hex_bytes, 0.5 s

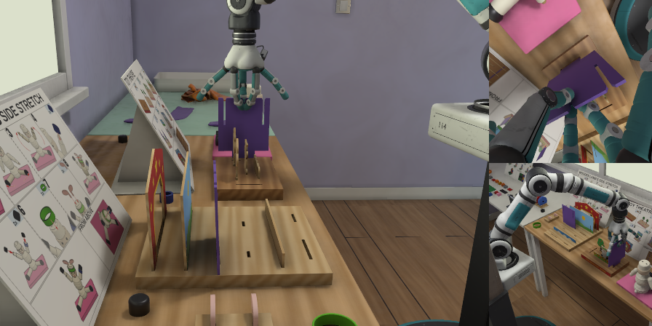R 3 222 1225, 2 100 0, 8 0 -100, 2, tips 0 -5 146, 112 -36 129, 6 9 146, -6 9 146, -112 -36 129. Base. Camera 399, 1 30 96, 100 -2 0

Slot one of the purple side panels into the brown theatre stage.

7F87FD89E81C80A7E4FFF800800800800800800800800800800800800800800800800800800
